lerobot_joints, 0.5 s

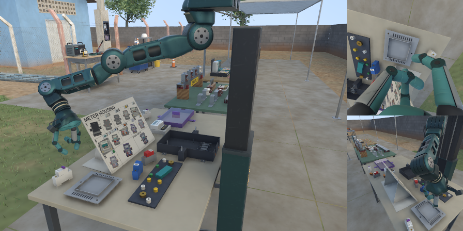R joints -33 69 6 33 -106 49, 477 333 211, -8 2 -100, 96 -27 -8, 38, tips 0 29 106, 23 13 152, -23 13 152. Torso joints 841. Base. Camera -185 959 646, 34 -88 -34, -93 -36 0
{"j1.pos": -32.6, "j2.pos": 69.3, "j3.pos": 5.5, "j4.pos": 33.0, "j5.pos": -105.7, "j6.pos": 48.7, "grip.pos": 25, "thumb_x.pos": 0.0, "thumb_y.pos": 29.4, "thumb_z.pos": 106.4, "index_x.pos": 22.5, "index_y.pos": 13.0, "index_z.pos": 152.4, "middle_x.pos": -22.5, "middle_y.pos": 13.0, "middle_z.pos": 152.4, "t1.pos": 841.0, "forward.pos": 0.0, "left.pos": 0.0, "turn_left.pos": 0.0}

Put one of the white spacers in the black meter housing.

{"j1.pos": -31.5, "j2.pos": 54.3, "j3.pos": 25.9, "j4.pos": 38.1, "j5.pos": -107.2, "j6.pos": 56.6, "grip.pos": 25, "thumb_x.pos": 0.0, "thumb_y.pos": 29.4, "thumb_z.pos": 106.4, "index_x.pos": 22.3, "index_y.pos": 12.7, "index_z.pos": 152.3, "middle_x.pos": -22.3, "middle_y.pos": 12.7, "middle_z.pos": 152.3, "t1.pos": 840.9, "forward.pos": -0.1, "left.pos": 0.0, "turn_left.pos": 0.0}
